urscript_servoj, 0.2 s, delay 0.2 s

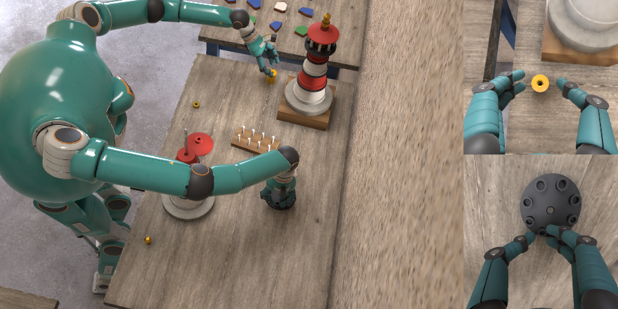R joints 88 35 -88 49 96 -71 33, 610 -184 35, 0 0 -100, 100 -3 0, 17, tips 0 -18 145, 12 17 147, -12 17 147. L joints 52 53 -31 70 -115 56 -94, 661 358 75, 54 -18 -82, -32 -95 0, 50, tips 0 34 146, 12 -33 147, -12 -33 147. Torso joints 468. Base. Camera 326 -1026 1504, 9 57 -82, 100 -9 4
servoj([1.5394, 0.6105, -1.5348, 0.8545, 1.6796, -1.2354, 0.5803]) # right
rq_move(220) # right
set_thumb([0.000, -0.018, 0.145]) # right
set_index([0.012, 0.017, 0.147]) # right
set_middle([-0.012, 0.017, 0.147]) # right
servoj([0.9036, 0.9318, -0.5386, 1.2230, -2.0152, 0.9792, -1.6394]) # left
rq_move(154) # left
set_thumb([0.000, 0.034, 0.146]) # left
set_index([0.012, -0.033, 0.147]) # left
set_middle([-0.012, -0.033, 0.147]) # left
set_torso([0.468])
set_base([0.000, 0.000, 0.0000])

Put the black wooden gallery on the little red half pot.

servoj([1.5157, 0.5809, -1.5310, 0.8059, 1.6721, -1.2202, 0.5665]) # right
rq_move(249) # right
set_thumb([0.000, -0.010, 0.145]) # right
set_index([0.012, 0.009, 0.147]) # right
set_middle([-0.012, 0.008, 0.147]) # right
servoj([0.9047, 0.9325, -0.5382, 1.2207, -2.0136, 0.9796, -1.6416]) # left
set_base([0.000, 0.000, -0.0002])
